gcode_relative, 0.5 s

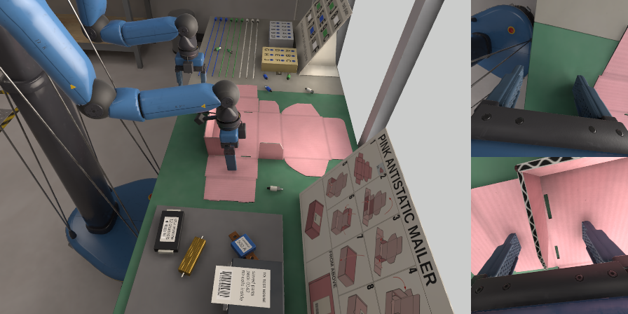R 515 -119 16, 10 0 -100, -2 100 0, 94. L 336 193 49, 1 0 -100, 100 2 1, 76. Base. Camera 569 -814 731, -5 69 -72, 100 8 1

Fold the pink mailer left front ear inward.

T2 G91 G1 X0.4 Y-71.6 Z-3.9
